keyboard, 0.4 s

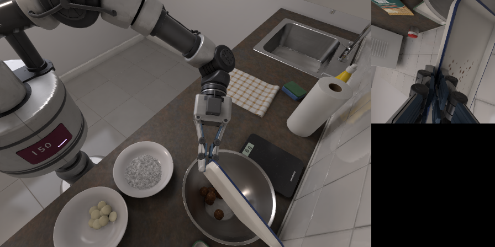R 64 397 175, -11 35 -93, 99 -2 -13, 6. Camera 663, 3 81 58, 100 -4 0

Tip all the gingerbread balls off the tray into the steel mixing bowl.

> d2 r1 j1 x6
